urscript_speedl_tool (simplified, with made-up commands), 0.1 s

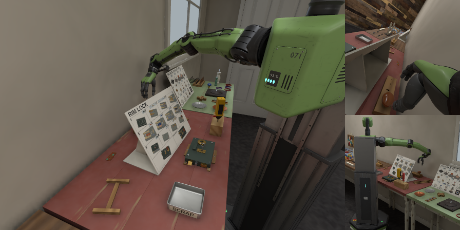R -131 350 950, 0 99 -12, -48 -11 -87, 66, tips 15 6 124, 24 87 125, 7 87 126, -10 40 66. Base. Camera 550, 2 45 89, 100 -3 0

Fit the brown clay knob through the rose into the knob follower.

speedl(in_tool([-0.006, -0.008, 0.100, 0.00, 0.00, 0.00]), a=5)
rq_move(81)
set_thumb([0.000, 0.000, 0.000])
set_index([0.000, 0.000, 0.000])
set_middle([0.000, 0.000, 0.000])
set_ring([0.000, 0.000, 0.000])
set_base([0.000, 0.000, 0.00])
